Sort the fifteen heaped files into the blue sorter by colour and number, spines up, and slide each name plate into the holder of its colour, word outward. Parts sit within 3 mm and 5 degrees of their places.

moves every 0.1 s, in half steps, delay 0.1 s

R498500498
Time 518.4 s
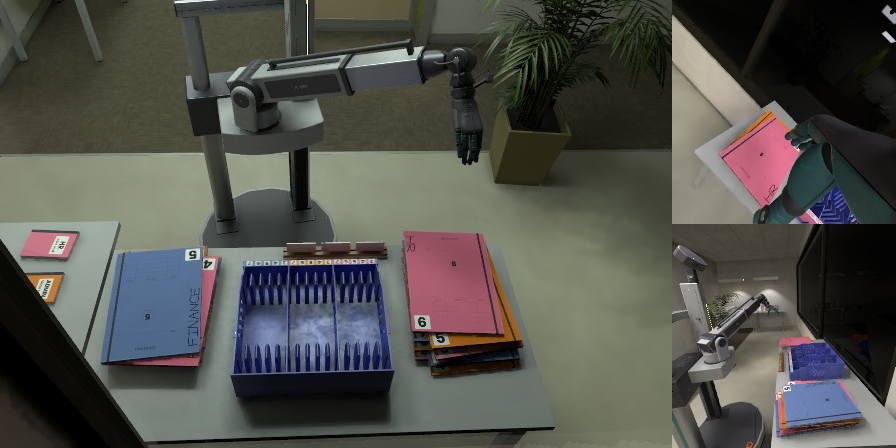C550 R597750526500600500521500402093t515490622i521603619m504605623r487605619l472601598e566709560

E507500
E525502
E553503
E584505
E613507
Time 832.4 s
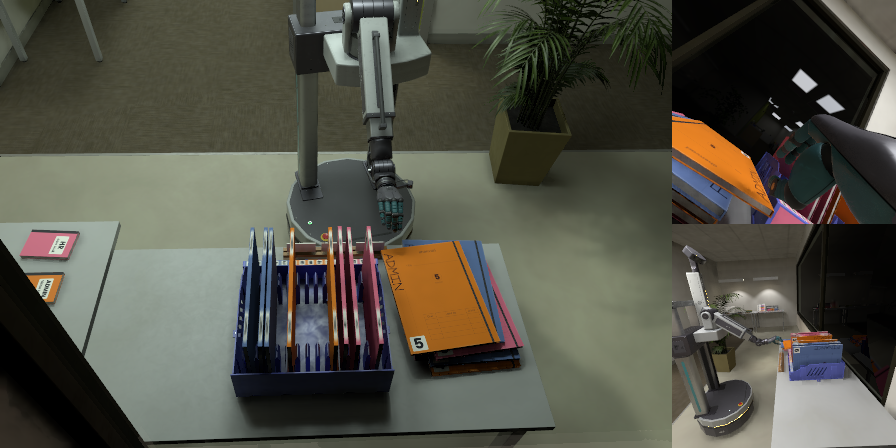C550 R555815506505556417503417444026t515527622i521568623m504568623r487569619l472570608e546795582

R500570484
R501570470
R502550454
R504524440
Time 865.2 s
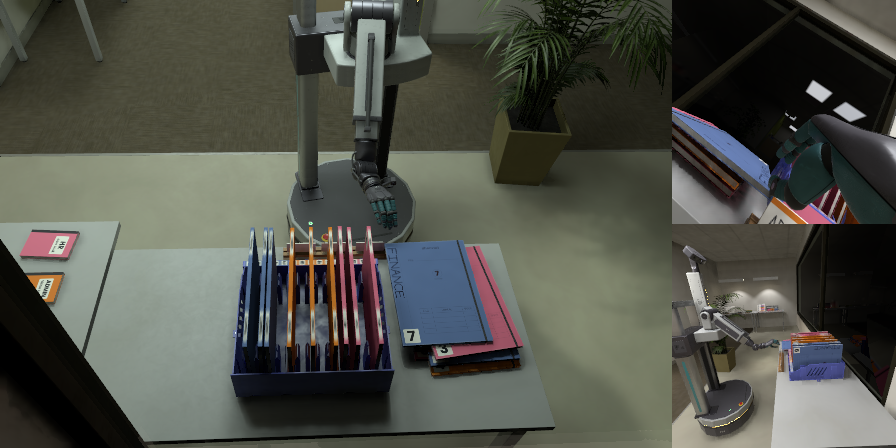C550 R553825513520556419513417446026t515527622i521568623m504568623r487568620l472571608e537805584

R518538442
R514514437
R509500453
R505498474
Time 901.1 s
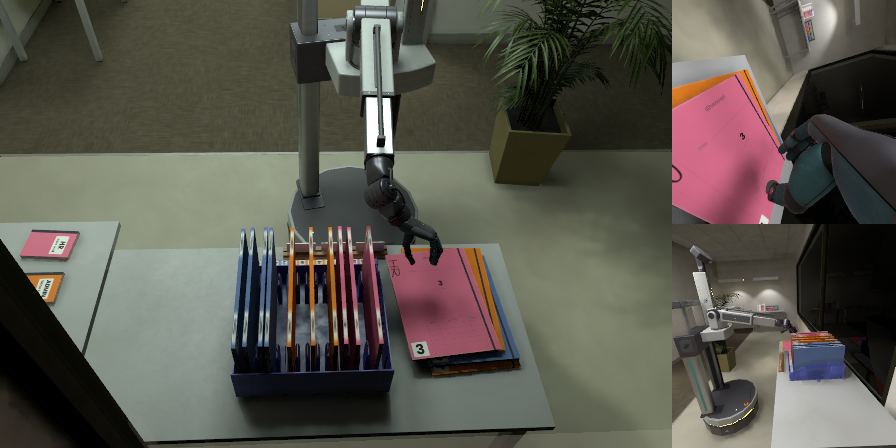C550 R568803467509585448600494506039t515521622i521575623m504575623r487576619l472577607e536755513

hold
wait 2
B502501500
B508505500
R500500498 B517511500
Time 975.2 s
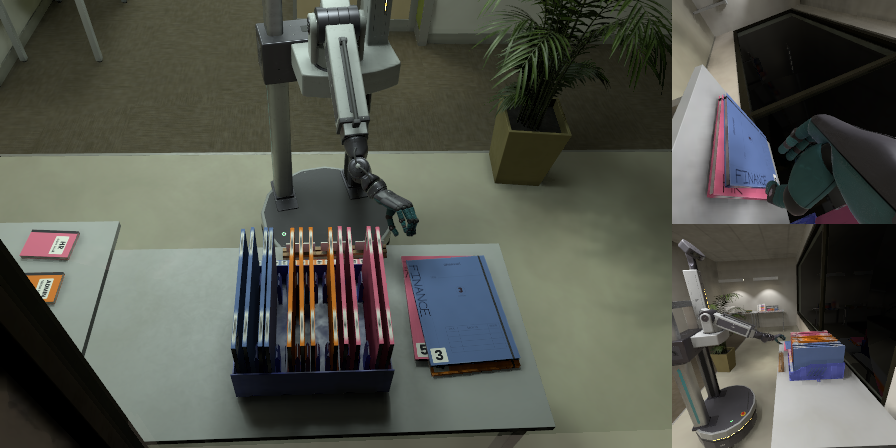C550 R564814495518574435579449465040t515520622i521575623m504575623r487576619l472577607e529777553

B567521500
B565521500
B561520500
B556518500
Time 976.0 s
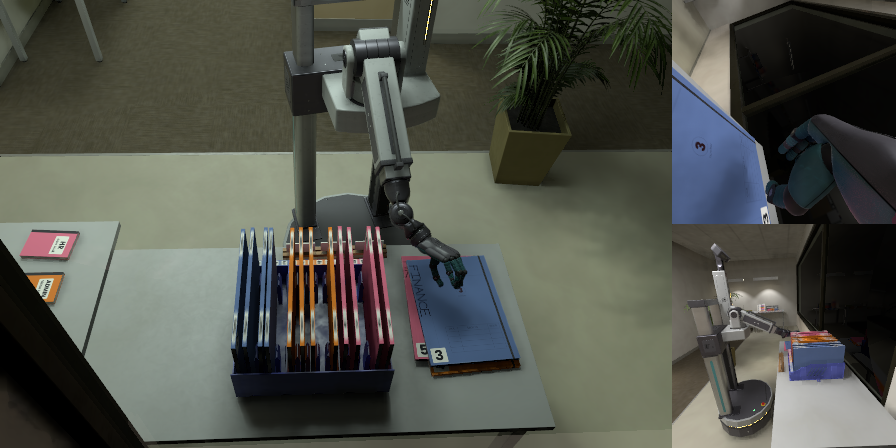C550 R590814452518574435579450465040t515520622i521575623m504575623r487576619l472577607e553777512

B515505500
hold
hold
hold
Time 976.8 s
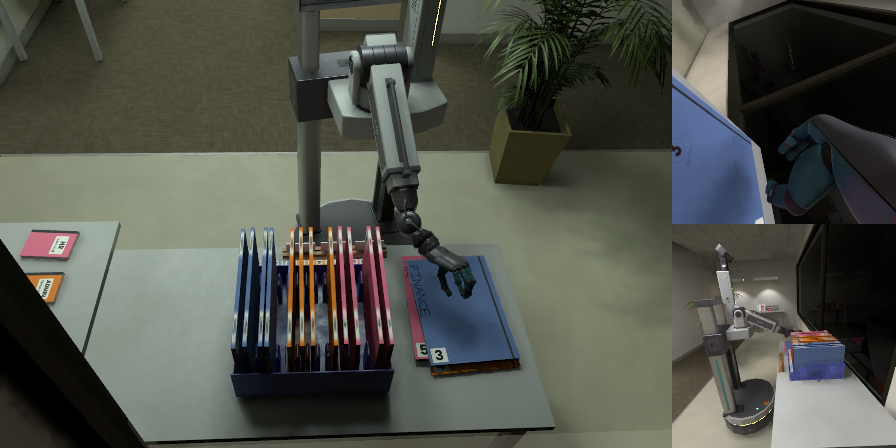C550 R593814448518574435579449465040t515520622i521575623m504575623r487576619l472577607e555777509

hold
R520506476499486508500t500496500i500504500m500505500r500504500l500504499
R545510450496472516500t500493500i500507500m500507500r500507500l500507499
R565516428494462523500
R576518421493456527500
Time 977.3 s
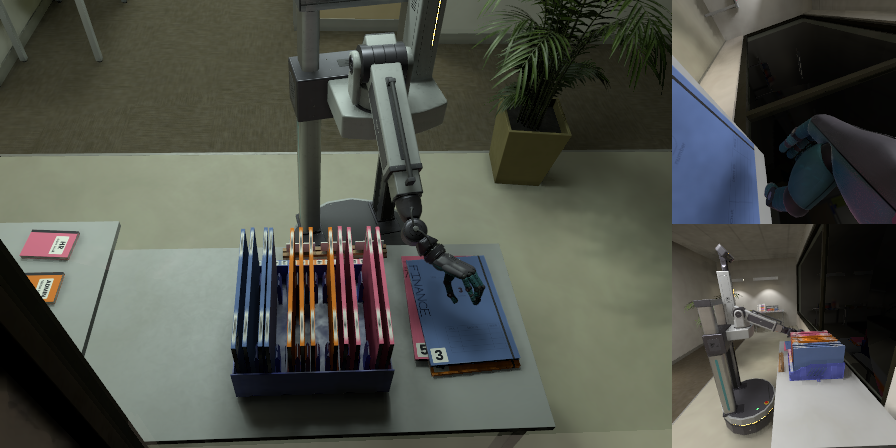C550 R601816440522574436588457480052t515514622i521581623m504581623r487581619l472583606e560778496

R579518415493452527500i500501500
R579516413493450527500
R581518414493450529500
R579520415493452527500
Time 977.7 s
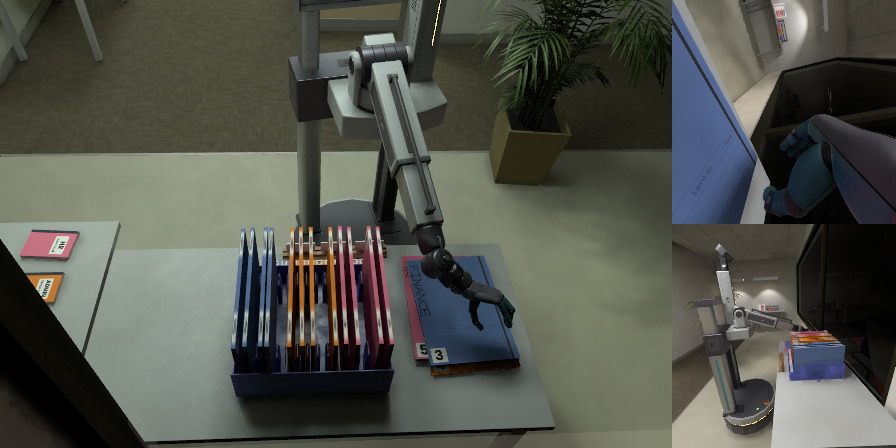C550 R618820422527576441596477515054t515513622i521582623m504582623r487583619l472584606e572777466

R574530423493456525500
R561540436496464522500
R538552460497478512500
R514556485500490504500
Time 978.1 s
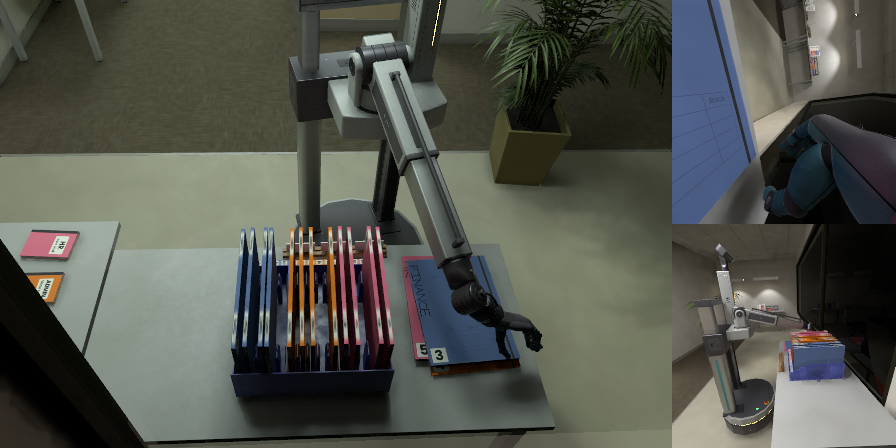C550 R631828409530579446591492540054t515513622i521582623m504582623r487583619l472584606e584780444

R495550510
R485536527500500500500
R478518542
R475506554
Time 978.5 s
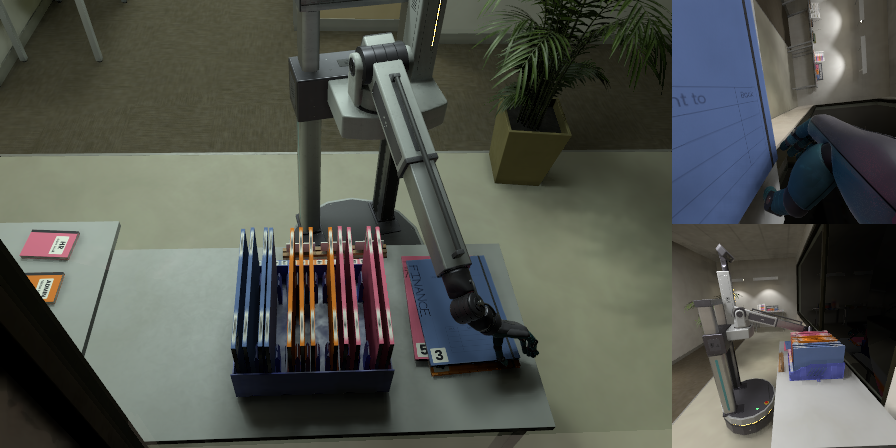C550 R629836414531579447591493541054t514513622i521582623m504582623r487583619l472584606e583787448

R472502560
R470500559
R470500559
R472500558t502500500
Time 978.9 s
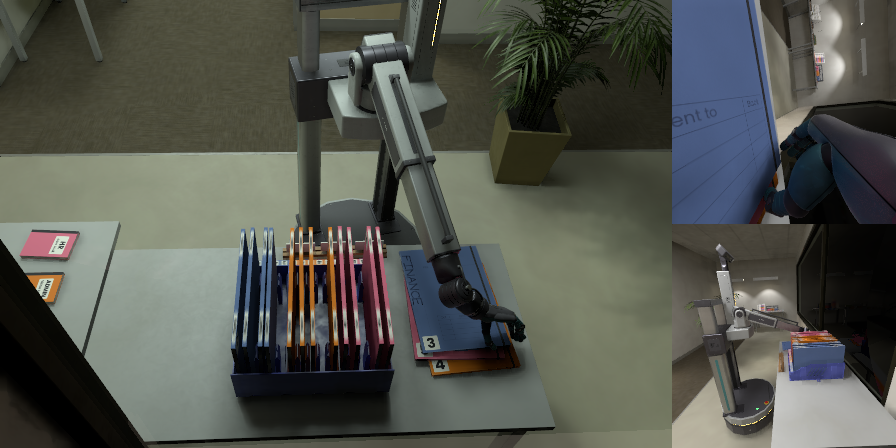C550 R623836426531579446591493541054t514513622i521582623m504582623r487583619l472584606e577787461

R474502558t503500501
R472502558
R472502560
R472502560t505501500
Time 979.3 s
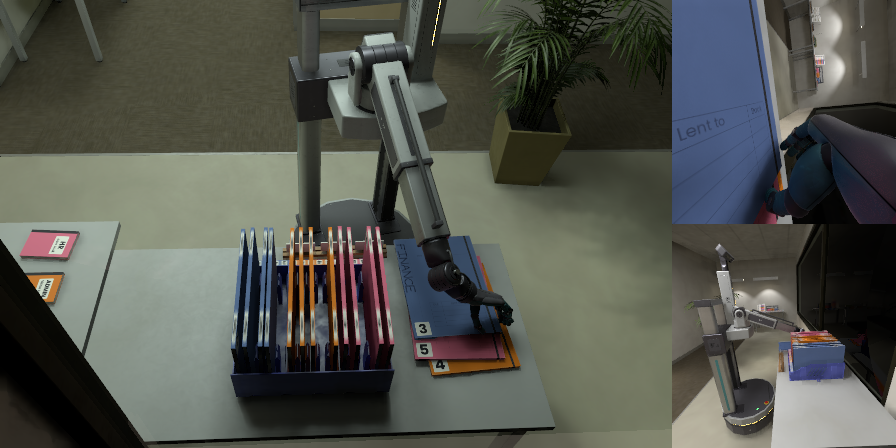C550 R618836439531579446591493541054t512513622i521582623m504582623r487583619l472584606e572786473

R472504556t506500500
R475500546t506500500
R488480521t507500500
R500462496
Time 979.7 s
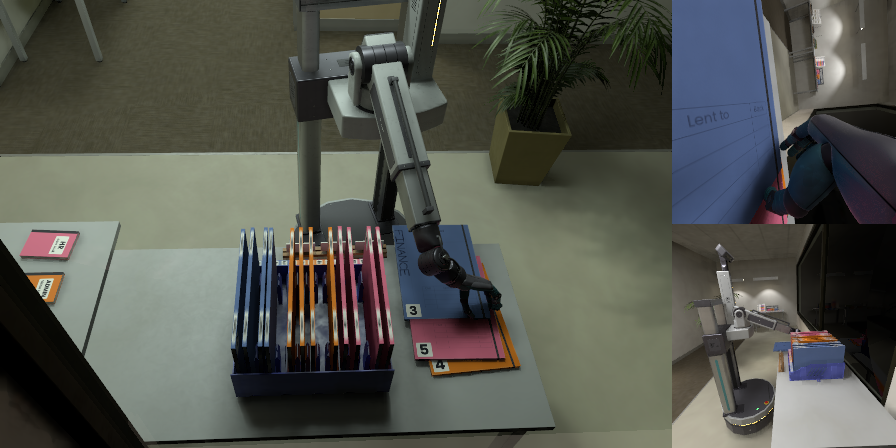C550 R613834448531579446591493541054t517513622i521582623m504582623r487583619l472584606e568784482

R503470488t502500500
R501488492t497500500
hold
Rt497500500
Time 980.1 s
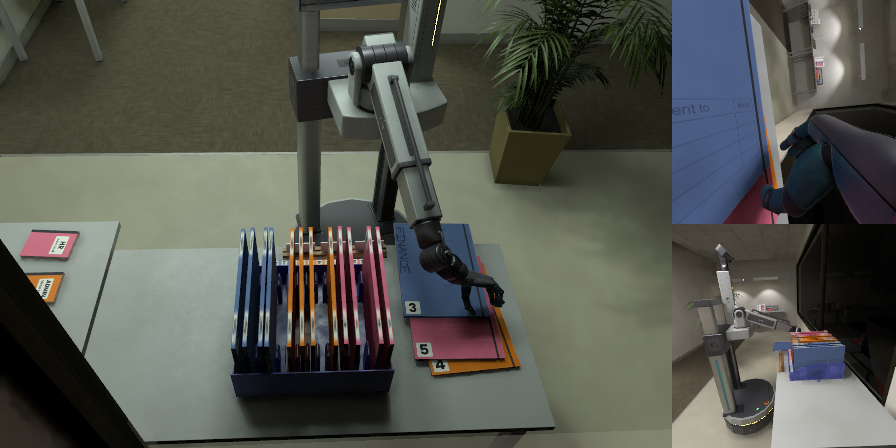C550 R614831447531579447591493541054t517513622i521582623m504582623r487583619l472584606e569780481

hold
hold
R500498498
hold
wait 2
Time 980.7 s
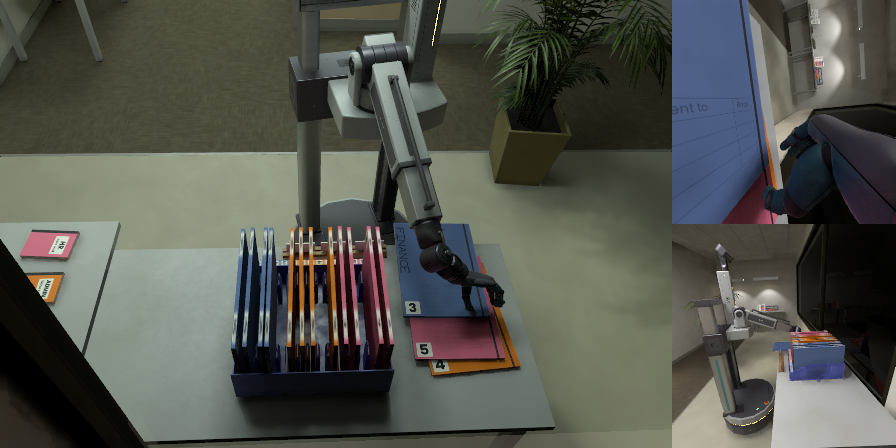C550 R614830447531579447591493541054t515513622i521582623m504582623r487583619l472584606e569780481

R492498501501510490500t500503500i500495500m500497500r500497500l500497501
R487496505504522480500t500507500i500492500m500493500r500493500l500493501
R483496508505532470500t500510500i500489500m500490500r500490500l500490502
R481496508506536464500t499509500i500490500m500489500r500489500l500489501
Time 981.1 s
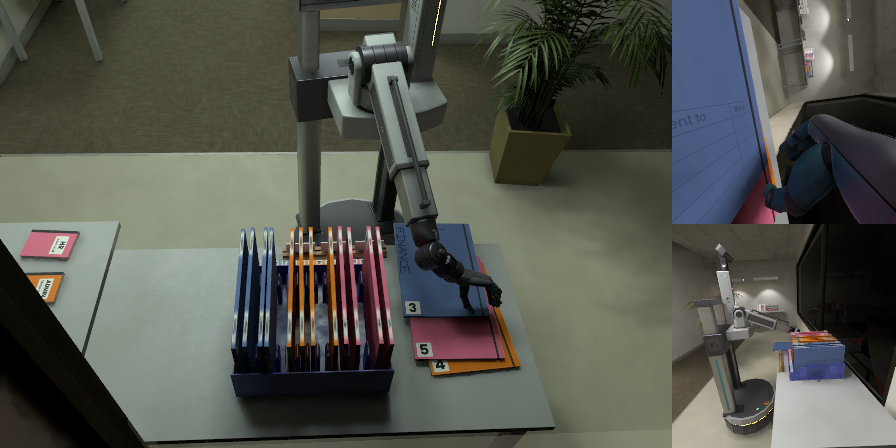C550 R612830448533576444594480528041t516519622i521575623m504576623r487576620l472578607e565783486

R479496508506540462500i500496500m500495500r500495500
R479494508506540462500t500504500i500497500m500496500r500496500
R479494510506540464500t500500499m500499500r500498500
R479494510506540464500t501509497i500493499m500495499
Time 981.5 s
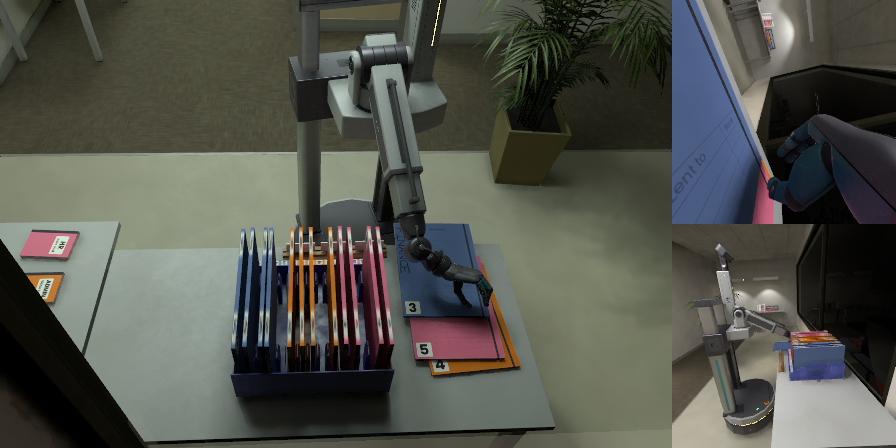C550 R608828450535570437589455500029t515525622i521569623m504569623r487570620l472570608e560790498

R481494510506540464500t500501500i500499500m500499500
R481494508506540462500t500505500i500498500m500499500
R481496508506538462500t501512497i500495499m500497499
R481494508506540462500t500498500i500502500m500501500
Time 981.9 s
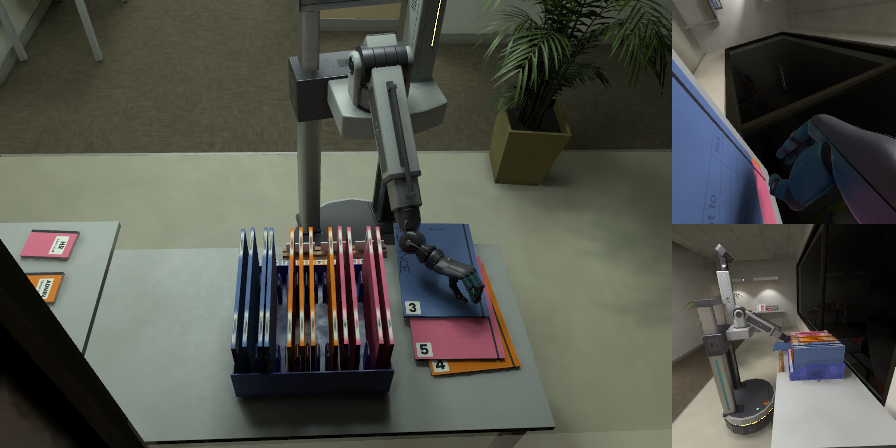C550 R604826452534563430570434474020t515531621i521565622m504567622r487569620l472570608e560796510

R483494508506540464500t500496501
R483494510506540464500
R483494508506540464500m500501501
R483494508506538464500
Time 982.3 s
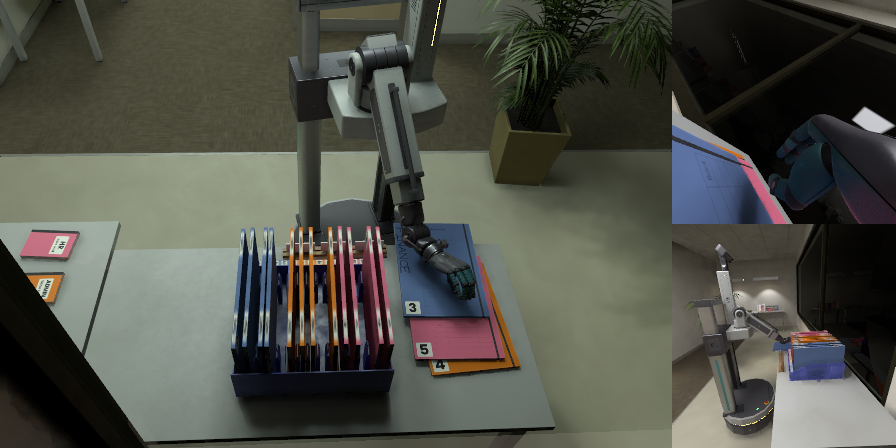C550 R600825454529558424540421454025t515528622i521568623m504568623r487569620l472570608e565800520

R485496507505534468500
R489496505504528476500
R496498502501516488500
hold
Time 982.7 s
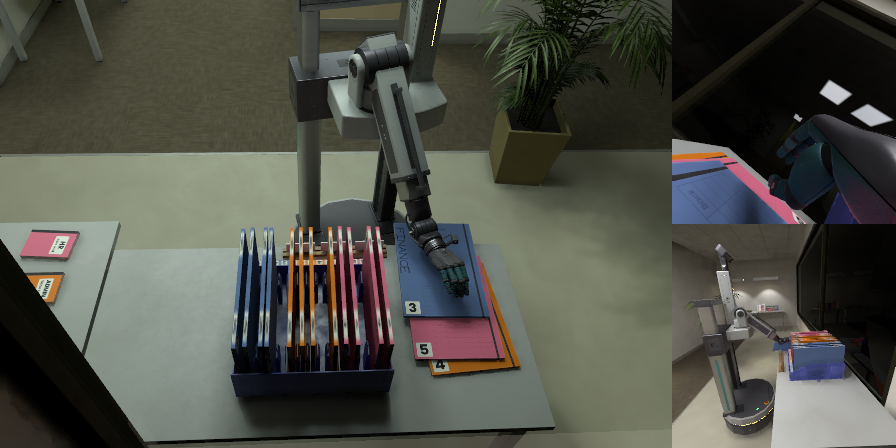C550 R597824455524556421516417446026t515528622i521568623m504568623r487569620l472570608e570802525

hold
hold
hold
B498500500
R498500498 B491498500
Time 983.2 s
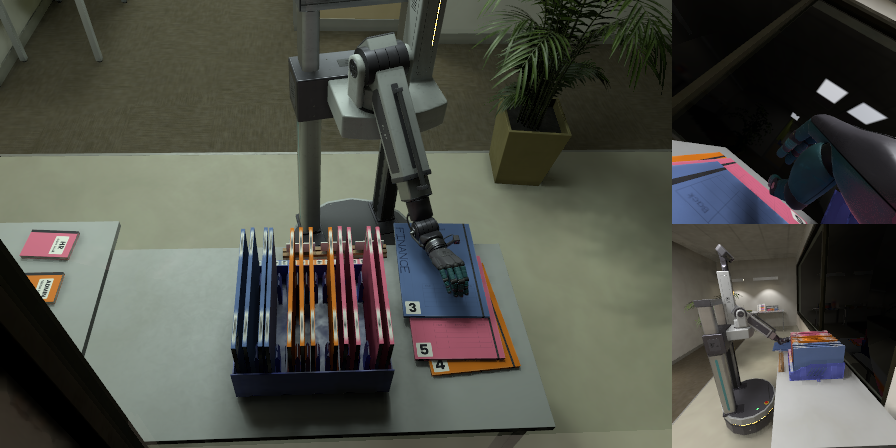C550 R597824455523556420516417447026t515528622i521568623m504568623r487569620l472570608e570802525

B481495500
B471492499
B461490499
B453488500
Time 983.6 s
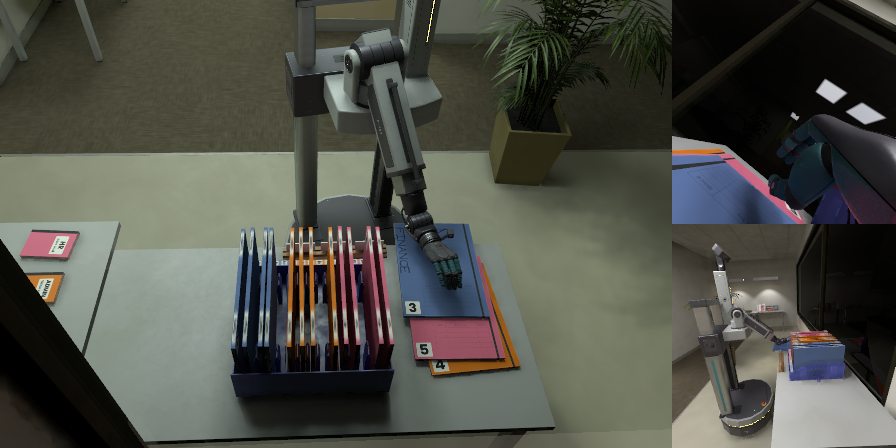C550 R591824465523556420516417447026t515528622i521569623m504568623r487569620l472570608e565802535

B445486500
B439485499
R498498500 B435484499
B433483499
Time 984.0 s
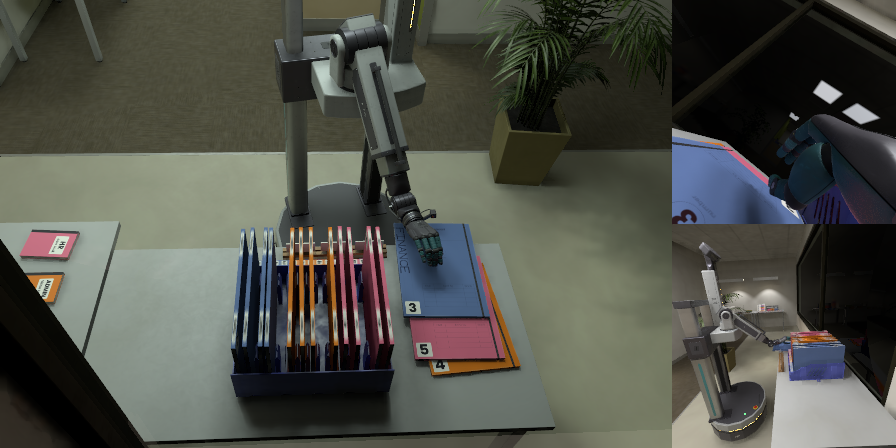C550 R579824488523556420516417447026t515528622i521569623m504568623r487569620l472570608e553802558

B432483499
B433483499
B435484499
B439485500
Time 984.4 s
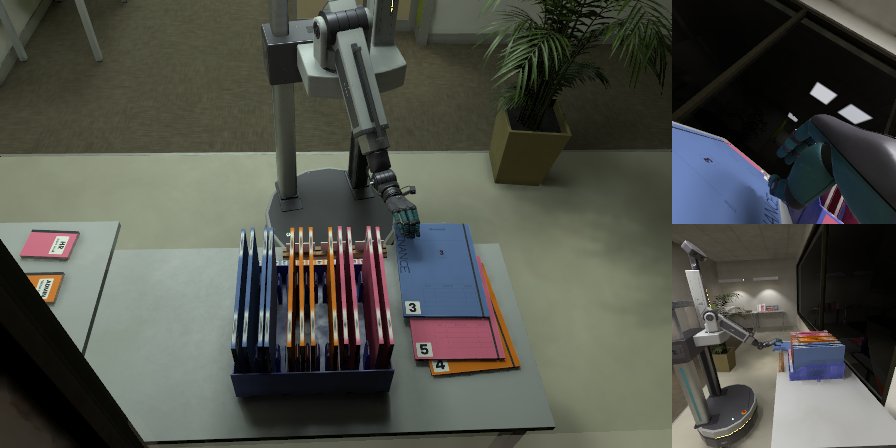C550 R566824514523555420516417447026t515528622i521569623m504568623r487569620l472570608e539802583

B445486500
B453488499
B462490499
B471492500
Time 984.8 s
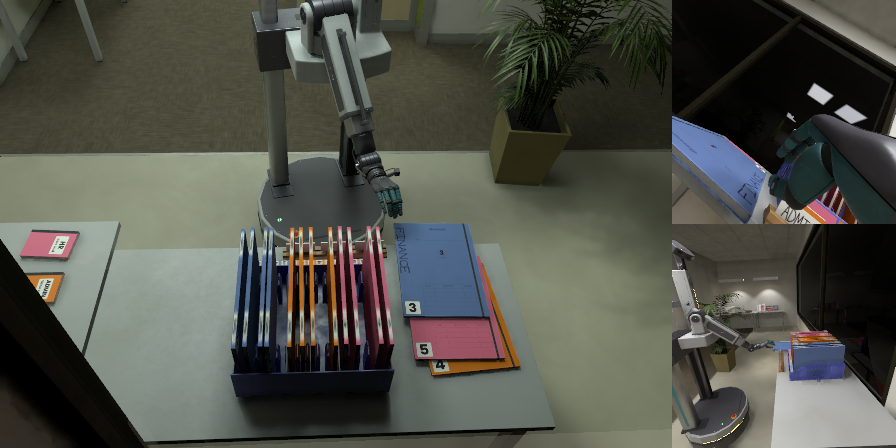C550 R556824532523555420516417447026t515528622i521569623m504568623r487569620l472570608e530802602

B481495500
B491498500
hold
hold
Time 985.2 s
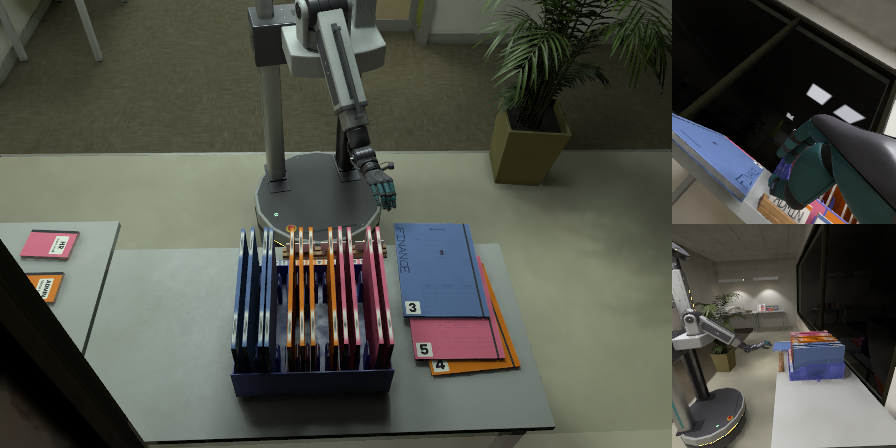C550 R554824536523556420516417447026t515528622i521569623m504568623r487569620l472570608e527802606

hold
hold
hold
hold
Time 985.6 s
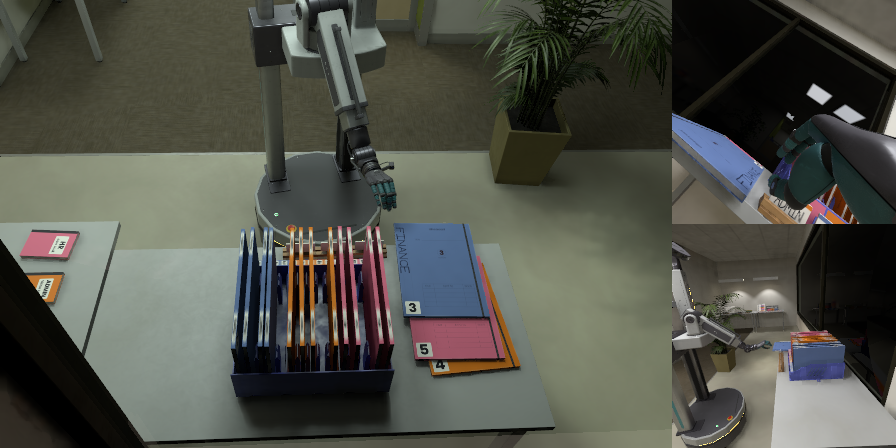C550 R554824537523556420516417447026t515528622i521569623m504568623r487569620l472570608e527802606

hold
R500528498500488500500
R502558498500474500500
R507572491502468500500
R514566481502470500500
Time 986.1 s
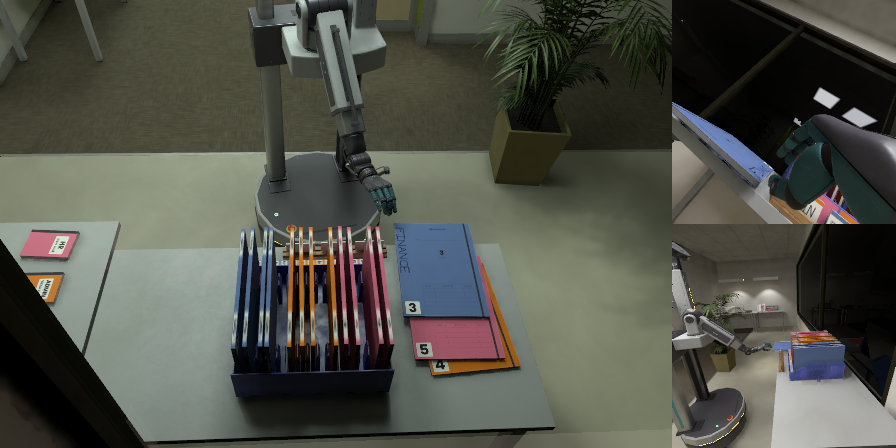C550 R555833536534555424523417450026t515528622i521569623m504568623r487569620l472570608e522810602

R521544466502480498500
R527518450
R531502443
R531498447
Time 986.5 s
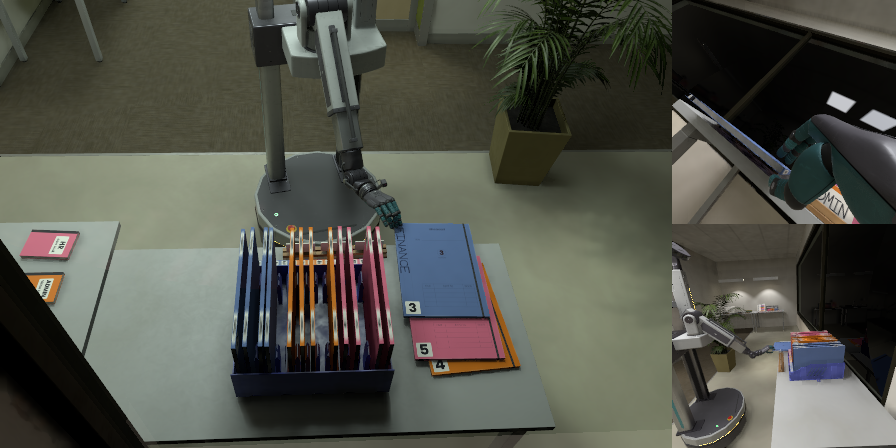C550 R561839527541556428527417451026t515528622i521569623m504568623r487569620l472570608e524817591

R522498462
R508498481
hold
hold
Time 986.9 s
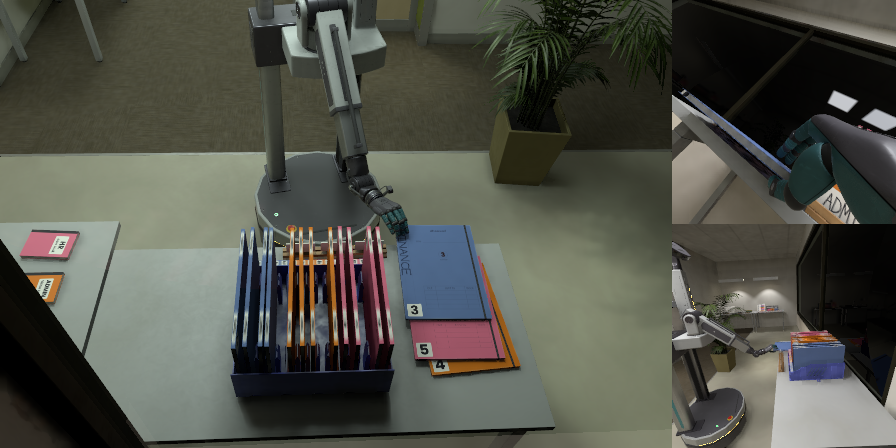C550 R563839522541556428527417451027t515526622i521569623m504568623r487569620l472570608e526817587

R500500498
R500500498
Rt499500500i500495500m500493500r500493500l502501500
Rt500503500i501492499m500491498r499495501
Rt501516499i501491498m500490497r500495501l501502500
Ri500489497m500490496r500494500l500502500
